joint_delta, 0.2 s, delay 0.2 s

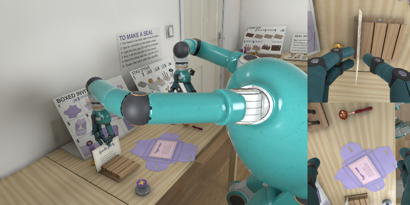R joints 123 56 -65 124 109 -95 -59, 370 -63 190, 0 1 -100, -91 41 0, 126, tips 0 -75 146, 12 74 147, -12 74 147. L joints 114 68 -80 80 99 -89 23, 599 269 116, 0 0 -100, -97 26 1, 14, tips 0 16 145, 12 -15 146, -12 -15 146. Torso joints 366. Base. Camera 65 953 607, 38 -85 -37, -92 -38 -7

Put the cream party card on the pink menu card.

R497500499500498502499500t500500500i500500500m500500500 L491504478516497533507501t500499500i500500500m500501500 T501 B500500500
